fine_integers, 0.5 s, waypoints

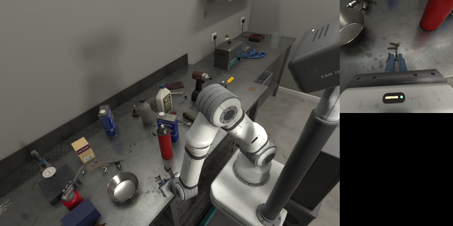R 352 299 16, 71 -9 -70, -12 -99 0, 10. Base. Camera -51 585 853, 56 -53 -64, -74 -66 -10
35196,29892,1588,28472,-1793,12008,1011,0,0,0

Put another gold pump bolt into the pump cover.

35877,27388,5352,28139,-4191,12567,7,14,0,0
